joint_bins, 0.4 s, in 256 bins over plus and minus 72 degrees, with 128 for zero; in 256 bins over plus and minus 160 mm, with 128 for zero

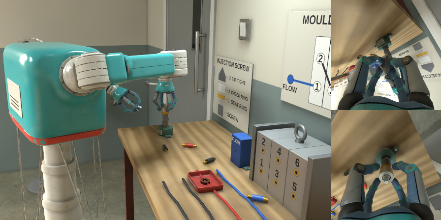R joints 91 17 -79 67 92 -84 80, 498 6 126, 0 0 -100, 97 -23 1, 40, tips 0 -27 123, 27 0 123, 0 27 123, -27 0 123. L joints 30 54 -43 134 -142 52 136, 416 117 118, 54 -62 -57, 60 76 -26, 15, tips 0 14 120, 14 0 120, 0 -15 121, -14 0 120. Torso joints 452. Base. Camera -332 -1177 520, 55 79 -27, 82 -57 0

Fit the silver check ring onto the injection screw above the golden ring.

135 133 132 133 131 123 130 98 128 126 128 130 128 128 128 130 128 127 128 128 128 128 128 128 128 128 128 1 128 128 128 128 128 128 128 128 128 128 128 128 129 128 128 128
